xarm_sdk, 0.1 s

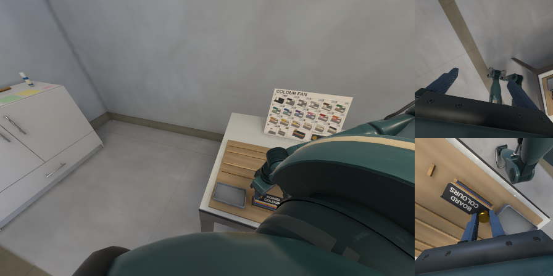R 198 -369 85, 1 0 -100, 4 100 0, 25. L 405 340 399, 0 0 -100, 0 -100 0, 110. Base. Head -35 41. Camera 99 -48 611, 62 -43 -66, -57 -82 0
right.set_servo_cartesian([198.2, -369.2, 84.9, 179.9, 0.4, 177.6])
right.set_gripper_position(191)
left.set_servo_cartesian([405.2, 339.6, 399.5, -180.0, 0.0, 0.0])
left.set_gripper_position(850)
base.move(0.0, 0.0, 0.0)
head.move(-34.5, 41.3)

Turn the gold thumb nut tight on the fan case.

right.set_servo_cartesian([197.6, -370.0, 84.9, 179.9, 0.4, 174.6])
right.set_gripper_position(147)
left.set_servo_cartesian([405.0, 339.5, 399.8, -180.0, 0.0, 0.0])
base.move(-0.1, -0.1, 0.0)
